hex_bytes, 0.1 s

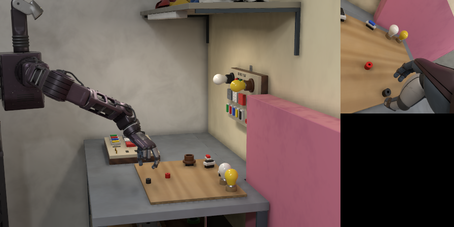R -87 488 1654, 1 100 0, 85 -1 -52, 45, tips 12 10 104, 20 68 105, 5 68 105, -8 34 56, -18 32 51. Base. Camera 564, 0 18 98, 100 2 0

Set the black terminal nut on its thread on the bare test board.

7EA80F80F800800800707800800800800800800800800800800800800800800800800800800
